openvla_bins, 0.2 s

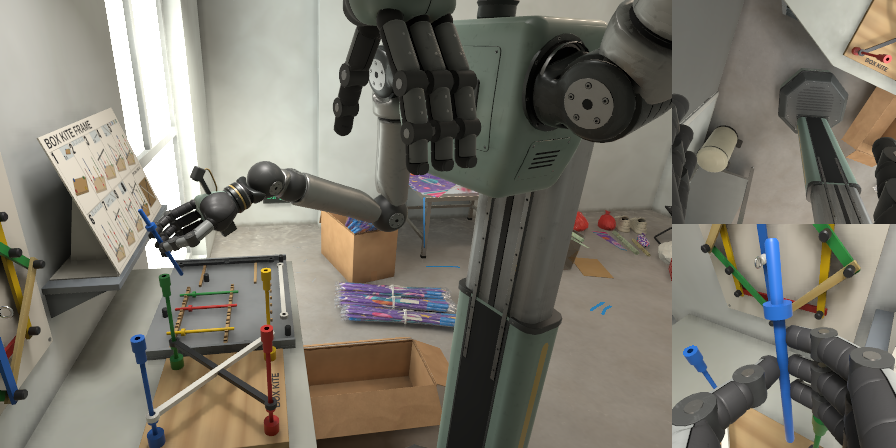R -317 36 801, -73 55 -41, -63 -31 71, 2, tips 0 -11 144, 23 9 146, 0 9 147, -23 9 146. L 43 -80 374, -2 93 38, -47 -34 81, 126, tips 0 76 145, 23 -74 147, 0 -74 147, -23 -74 147. Base. Camera 670, 2 -93 -38

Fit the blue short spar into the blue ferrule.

131 124 86 112 111 140 0 128 128 128 128 128 128 128 128 128 128 128 128 128 128 128 128 128 128 255 128 128 128 128 128 128 128 128 128 128 128 128 128 128 128
